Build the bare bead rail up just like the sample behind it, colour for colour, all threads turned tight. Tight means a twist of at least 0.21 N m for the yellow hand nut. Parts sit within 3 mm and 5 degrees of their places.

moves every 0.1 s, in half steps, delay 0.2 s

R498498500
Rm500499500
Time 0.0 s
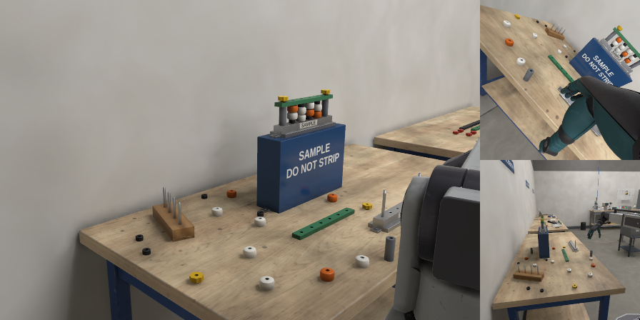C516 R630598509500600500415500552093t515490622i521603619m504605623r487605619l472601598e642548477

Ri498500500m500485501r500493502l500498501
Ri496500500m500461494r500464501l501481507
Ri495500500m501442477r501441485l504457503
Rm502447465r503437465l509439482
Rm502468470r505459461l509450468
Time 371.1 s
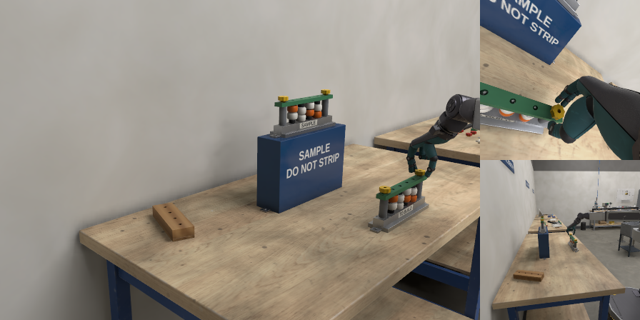C516 R638602583501600499455501589039t515521622i523574623m507574623r491531578l482532570e658550537

R500498502496402503500
R501498504498402502500t500503500i500498500m500497500
R501500504498402500500t500506500i500494500m500494500
R498500502496424501500t500510500i500491500m500491500
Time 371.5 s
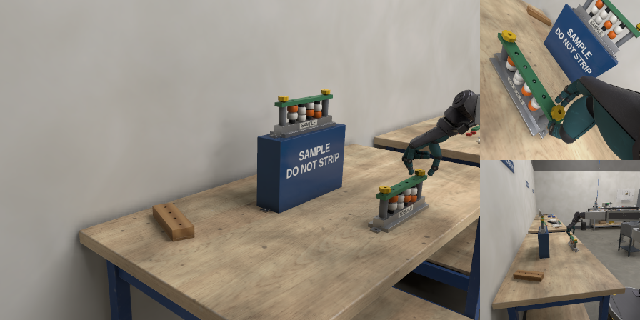C516 R638602583501600500406501535039t515521622i523574623m507574623r491531578l482532570e667551554

R498498502496464501500t500503500i500499500m500499500
Rt501512497i499495499m499494498r500499497l501500498
Rt502522492i499491498m499490496r500499496l501499496
Rt503529487i499486496m499485494r500499496l502499496
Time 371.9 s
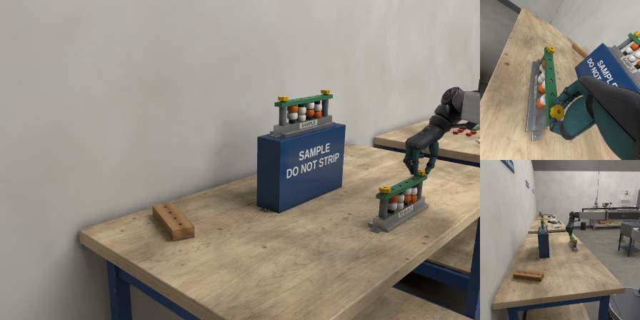C516 R638602584500600500403500475026t516527622i524568623m507568623r491531578l482532570e666551569

R498500500500500500500t503527488i499488497r500499496l502499496
R498500500500506500500t501520492i499491498m500489496r500499496l502500496
R498500498500540500500r500499496l501499496
R498500498500578500500t501523491i498490498m500488496r500499496l501499496
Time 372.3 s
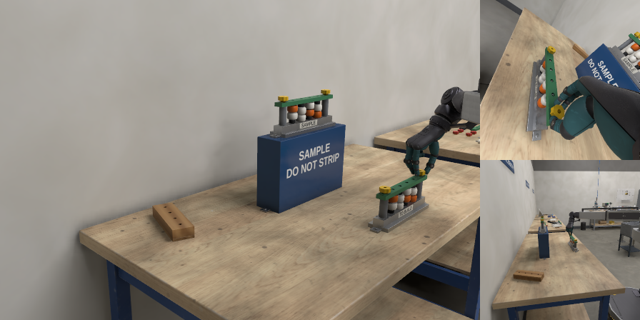C516 R639602584500600500403500474021t517530621i524566622m506567622r492530574l483531566e666551570

R498500500502594500500t501519493i499493498m499490497r500499496l501499496
R498500500502598500500t503522492i499491498m499488496r500499496
R498500500502598500500t503524490i499490497m499486495r500499496
R498500502502598500500t504526489i498488497m499485494r500499496l500501499
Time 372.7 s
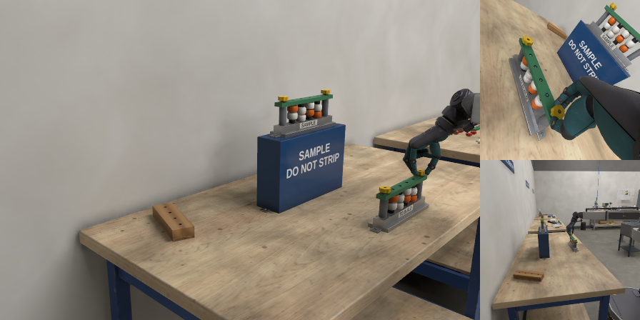C516 R639602584500600499401500513021t515530621i523565622m507567622r492529571l484530561e667551556

R498500502502596500500r500500496l500501499
R498500502502596500500i498489497
R498500502502598500500t503525489r500500497l500501499
R498500502502596500500
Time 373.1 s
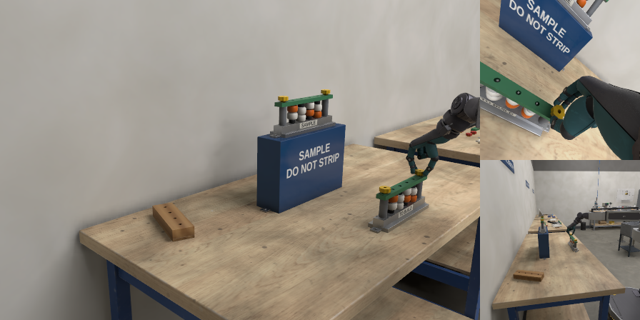C516 R638602583500600499443501582021t516530621i524565622m506567622r492528567l483530558e660551538

R500498502500598500500t502524490m500487495r500500497
R501498504500598500500
R501500504500598498500t502523491
R500498502500598498500t502523491i498490497
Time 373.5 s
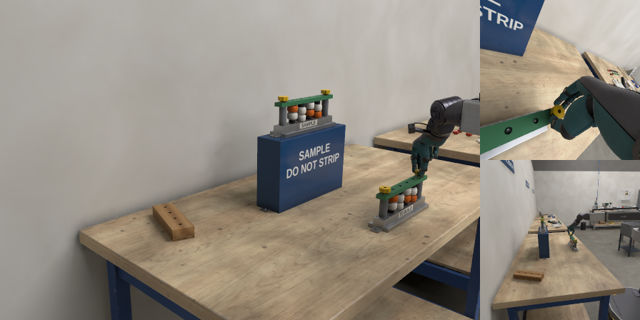C516 R638602584499600500503500600021t516531621i524566622m506567622r492528565l483531556e644551531

R503498504500598498500t502522491
R503500504500598500500
R502498502500598500500
R502498502498598500500t501517494i499493499m500491497
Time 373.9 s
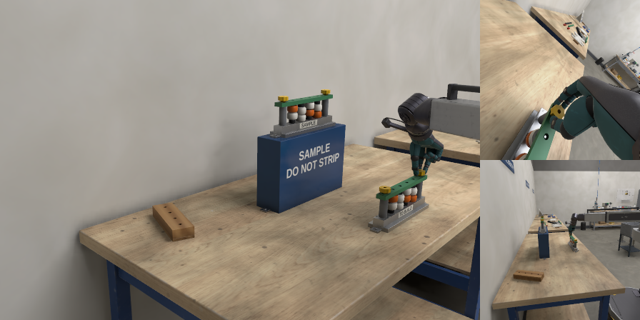C516 R638602584500600500570500571021t516530621i523565622m506567622r492528564l483531556e628551540

R502500502498598500500t500506498i500497499m500497499r500500499
R502498500498590500500t500499500i500501500m500501500r500500501
R502498500498554498500r499500500
R502500500498520498500m500501500r500500499
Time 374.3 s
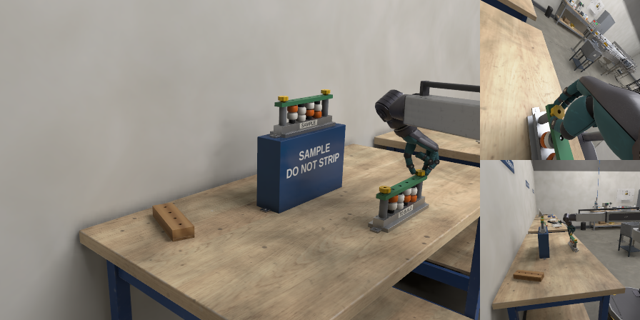C516 R638602585500600501600500495022t515529621i523566622m506567623r492528564l483531556e619551558

R500500500t501500500i500501500r500500499
Rt500498500i500503500m500503500
Rt500493500i500507501m500505500r500500503l500499504
Rt500493500i500508501l499500505
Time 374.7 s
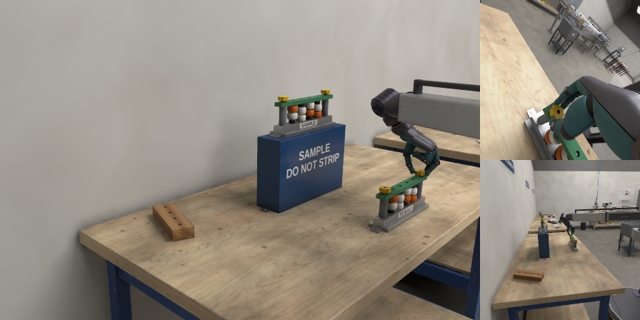C516 R638602584501600500596499470025t515527622i523567622m506568623r492528564l483531556e619551565

Rt500495500m500503500r499502509l500499508
R500500500500488500500i500502500r499501506l500501509
R500500500500450502500m500501500l500501504
R498500500500416502500i500499500r500501503l500501503
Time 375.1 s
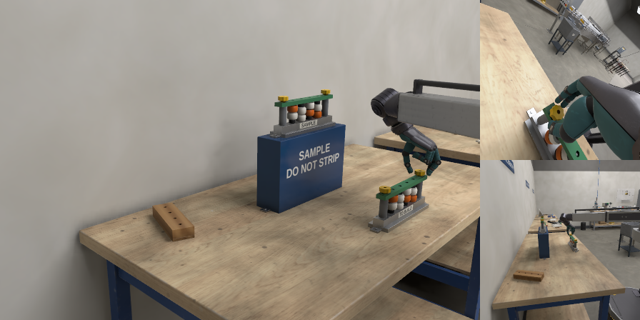C516 R638602584501600500596499471038t515521622i523574623m506573623r492528569l482531561e619551565

R498500498500402500500r500501503l500501502
R500500498502400500500
R500500498502402500500t500501500r500501503l500501502
R500500500502400500500l500501502
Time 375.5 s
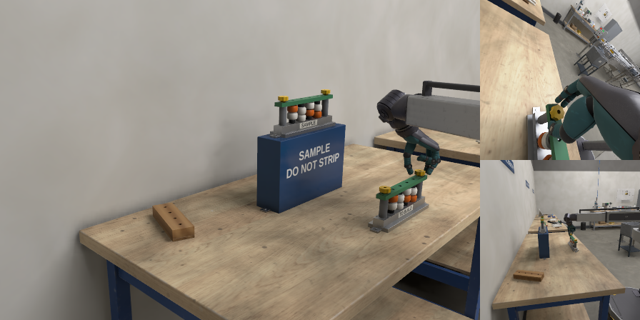C516 R638602584500600499597501523039t515520622i523574623m506574623r492530575l482531566e621551551

R500500500502400500500l500501503
R500498498500400500500l500500503
R500498498500402502500
R500498500502402502500
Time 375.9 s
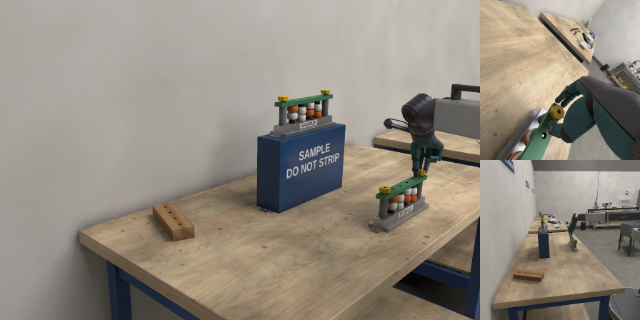C516 R638602584501600499555500583038t515521622i523574623m506574623r492531578l482532569e633551535

R502500500502402502500
R502500502500402502500
R502498502500402502500
R502498502500402502500
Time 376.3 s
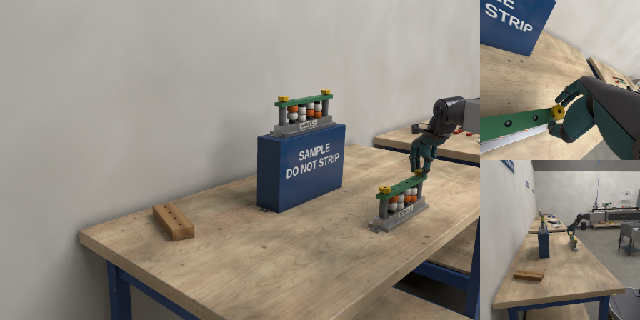C516 R638602583501600499493501600038t515521622i523574623m506574623r492531578l482532571e650551532

R500500502498400502500
R501500504498400502500
R501498504498400502500
R500498502498402502500t500502500i500496500m500498500
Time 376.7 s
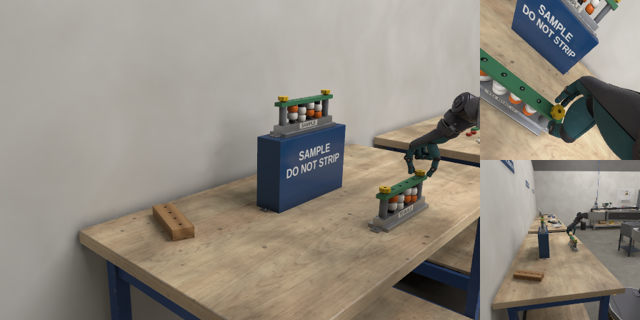C516 R638602583501600500421501562038t515521622i523574623m506574623r492531578l482532571e664551544

R498500502498402500500t500505500i500494500m500495500
R498500502498412500500t500508500i500493500m500491500
R498498502496450501500t500504500i500493500m500496500
R498498502498484500500t500503500m500495500
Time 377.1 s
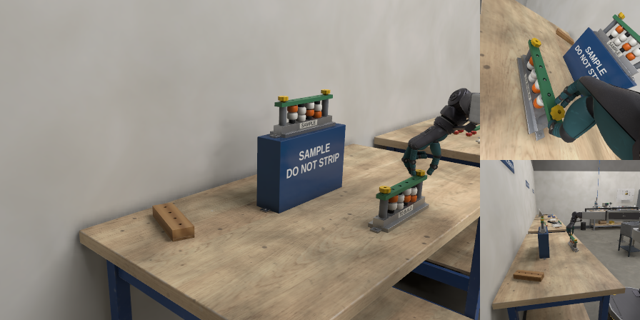C516 R638602584501600501400501492034t515523622i523571623m506572623r492531578l482532571e667551564

Rt499500500m500499500
R500500500t501511497i499493498m500493498r500500497l501500498
R500500500498512500500t502519493i499489497m500490496r500499496l502499496
R500500500498550500500t502522492i499488497m499488495r500499496
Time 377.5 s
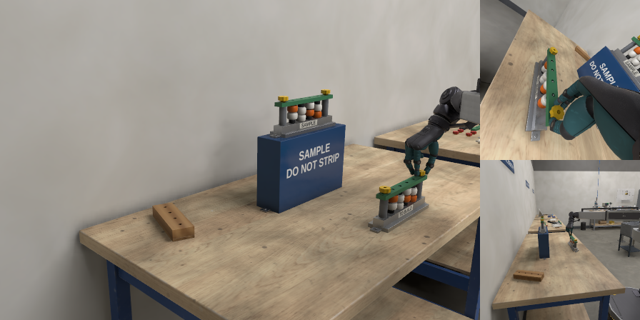C516 R638602584500600501405500470025t516527622i523566623m506567623r492531578l482532571e665551570

R500500500500584500500t502522492i499488497m499487495r500499496l502499496
R500498500502596500500t502522492i498487497r500499496l501499496
R500498500502598500500t503525490i497486496m500485494r500499496l501499496
R498500500502598500500t504528488i497484496m500483493r500499496l501499496
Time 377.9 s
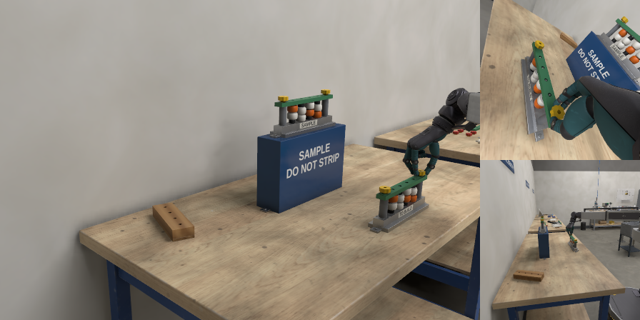C516 R638602584500600499400500495021t515529621i524564623m506566623r492530575l483531567e667551561

R500500500502600500500i497484495m499483493r500499496l501500496
R500498500502600500500r500499496
R500498500502600500500t504526488r500499496
R500498502502598500500t504526489i498485496r500499496l500500498
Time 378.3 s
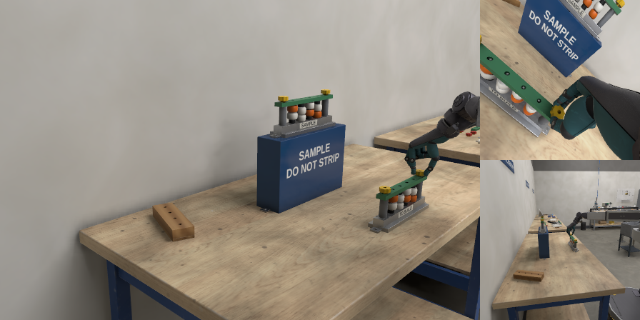C516 R638602584500600499423501564020t515530621i524563623m507566623r492529571l484530562e663551542

R500498502502598498500
R500498502502598498500
R500498502502600498500t507525489i497486496m500484493r500500497l500501499
R502498502502600498500t509523490i497487496
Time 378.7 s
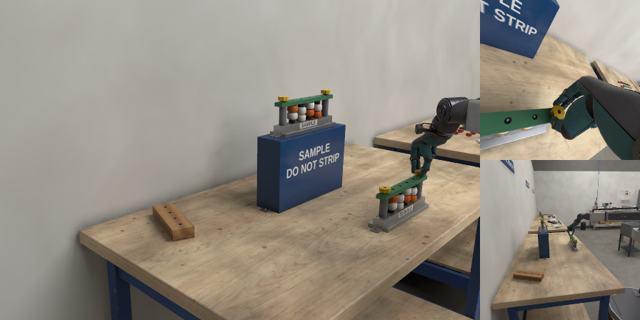C516 R638602584499600499486501599020t514530621i524563623m506567623r492528567l483530558e648551532

R502498502500600498500t511522491i496488497m500484494
R504498501500600500500t513522492r499501498
R504498501500602500500t515522491
R504498499498600500500t518521492i496489497m499485494
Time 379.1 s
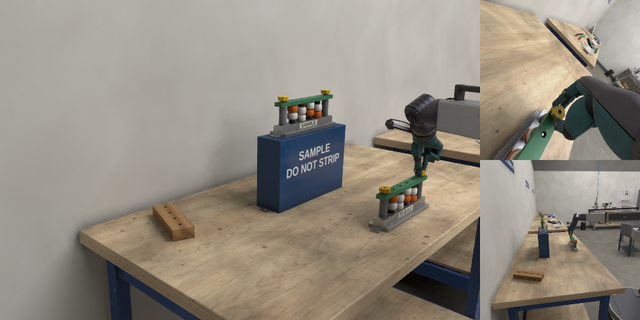C516 R637602584500600500564500577019t508531621i526561623m507568623r492528564l483531557e631551537

R500498500498600500500t519519493i497492497m499489495
R500498500498602498500t519516495i498494498m498491496
R502498498498590498500m498488495
R503498493498552500500t514522491i497492498m498483493
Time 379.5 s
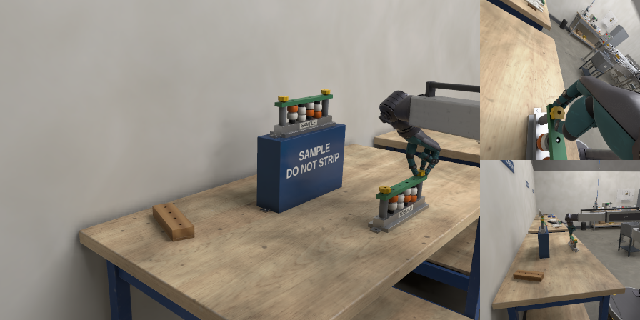C516 R638602585499600501598501522020t506529621i524561623m507567623r492529564l483531556e620551553

R500498490t505524489i497491497m499479491
Rt498517492i498492497m499479490
Rt494517492i498492497m499483493
Rt496514494i499494498m499485494l500500501
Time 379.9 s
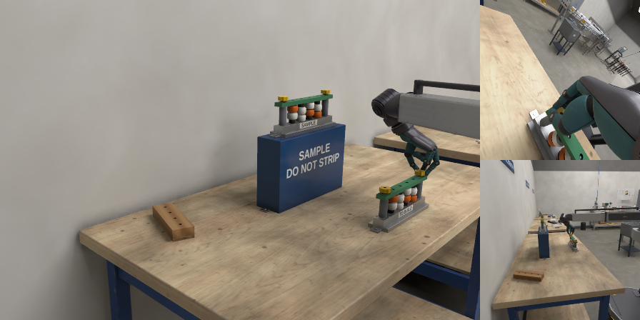C516 R639603586501600501596500471005t525541618i523555621m506566622r492529564l483531556e619551566

Rt495503499i500502501m500492497r500500503l501499504
Rt492487504i501512502m500503500r500501509l500501509
Rt491478505i502519502m500508500r500501508l500500511
Rt490476505i502520502m500509500l499502510
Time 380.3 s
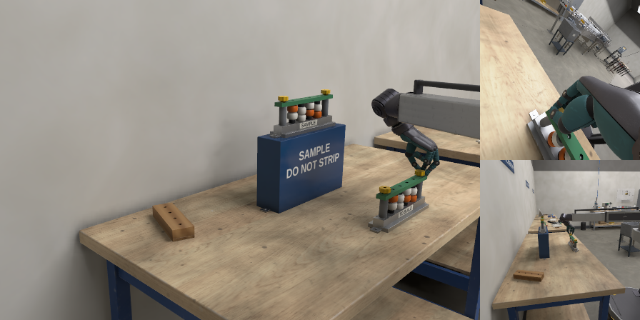C516 R639602586501600501596499471002t526543617i523555621m507566623r492528566l483530558e619551566

Rt488480502i500513500r500501503
Rt493491500i499504500m500503500r500501503l500502504
Rt498499500i499500500r499501503
R500500502t501503500m500499500r499501503
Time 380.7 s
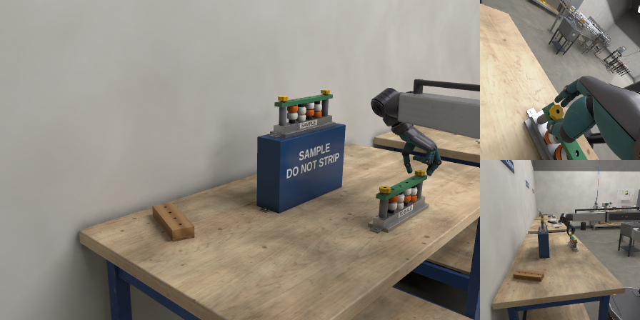C516 R638602584500600500596500471042t515519622i524575623m506575623r492530574l481532568e619551565

Ri500499500l501500501
Rt501502500
hold
Rt500501500
R498496500
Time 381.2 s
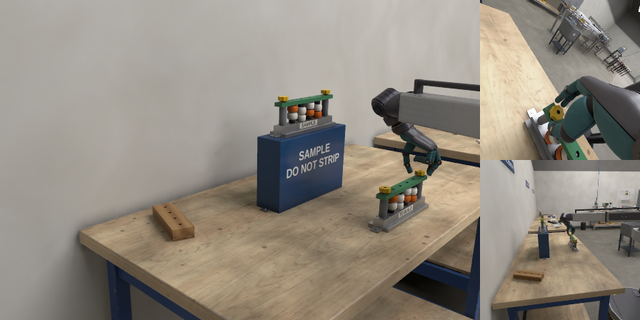C516 R638602584500600500596500471039t515520622i524574623m506574623r491531578l482532570e619551565

R498486500
R500472498500498500500
R498452490498490500500
R496436480498482500500
R499436465500474500500
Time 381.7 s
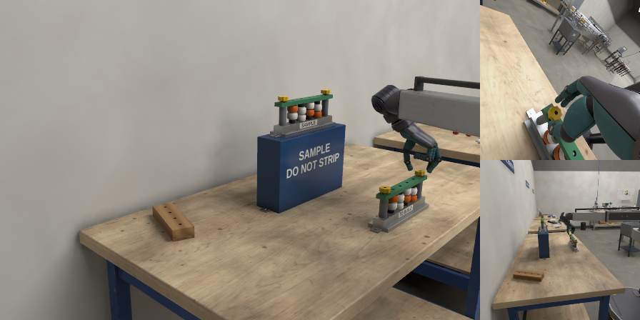C516 R638599584500600500596500472038t515521622i524574623m506574623r491531578l482532570e619548565

R503444455500468500500
R510456449500464498500
R514466448500464498500
R514468446500466500500
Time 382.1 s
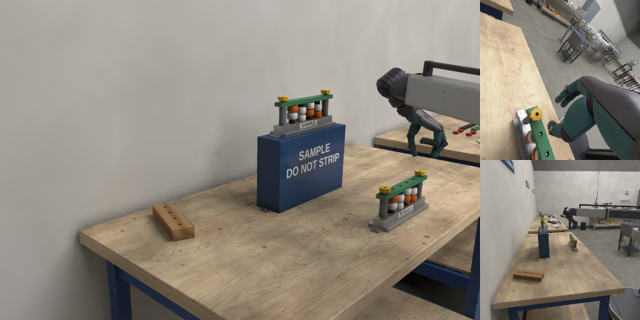C516 R638585577500600500600500490038t515521622i524574623m506574623r491531578l482532570e619536553

R513466451500468500500
R513472455500470500500
R511482465500474500500
R506500478500482500500
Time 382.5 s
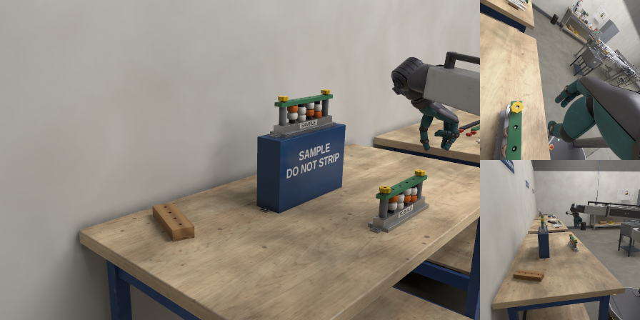C516 R641579567500600500599500514038t515521622i524574623m506574623r491531578l482532570e624530534

R500512492500492500500
R500510498
hold
R500500502
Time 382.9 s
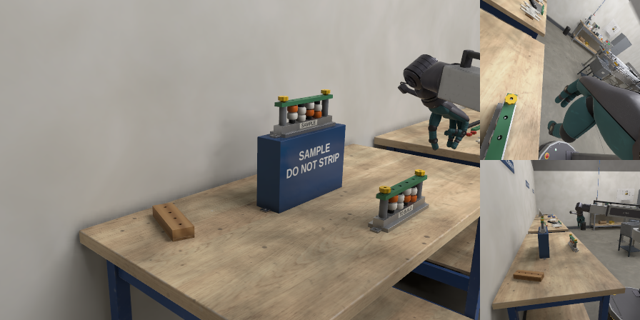C516 R643577560500600500595500531038t515521622i524574623m506574623r491531578l482532570e627529524

hold
hold
hold
R500500502500498500500
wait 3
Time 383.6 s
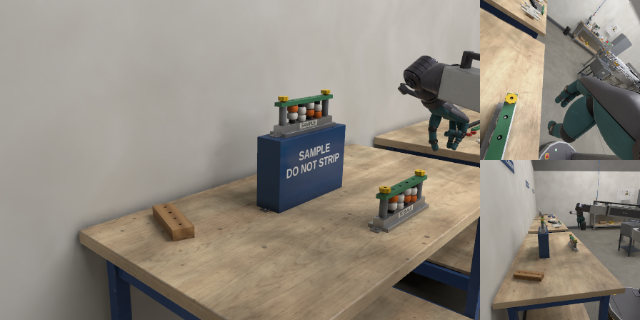C516 R643577560500600500595500531038t515521622i524574623m506574623r491531578l482532570e627530524

hold
hold
hold
hold
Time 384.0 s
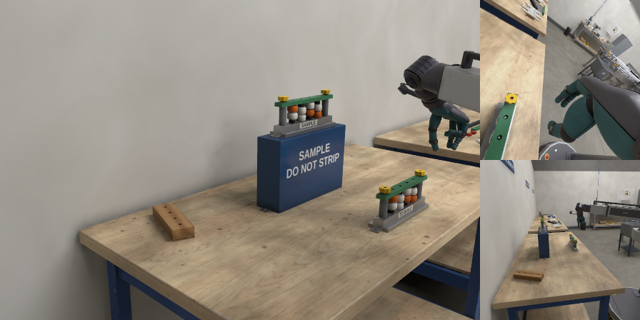C516 R643577560500600500595500531038t515521622i524574623m506574623r491531578l482532570e627530524

hold
hold
hold
hold
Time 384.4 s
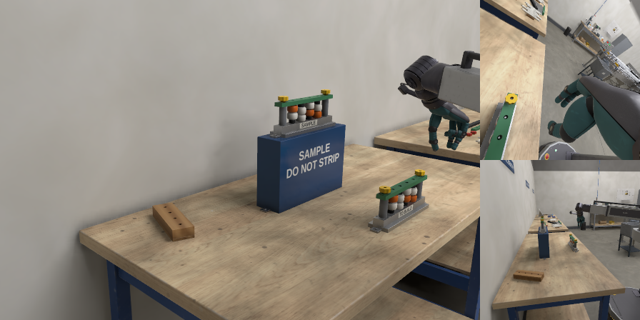C516 R643577560500600500595500531038t515521622i524574623m506574623r491531578l482532570e627530524

done
